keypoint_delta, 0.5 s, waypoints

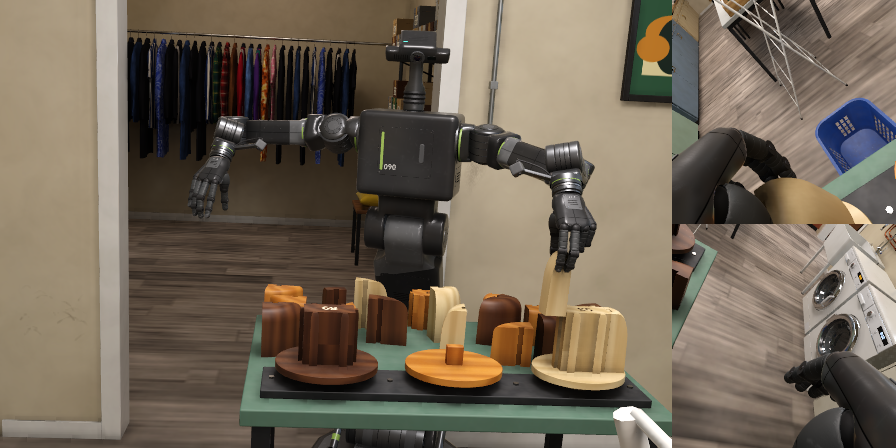R -297 361 1906, 0 100 0, -29 0 -96, 96, tips 15 -12 123, 21 106 124, 4 106 125, -13 107 122, -28 104 102. L 465 345 1440, -3 100 2, -2 -2 100, 38, tips 16 -18 124, 24 -71 125, 7 -71 125, -10 -43 56, -22 -42 51. Base. Camera 623, 1 20 98, 100 -5 0

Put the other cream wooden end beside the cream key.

R500500500t500500500i500500500m500500500r500500500l500500500 L495563500506501485504500515t504456483i497523493m498523491r500501500l500500500 B500500500
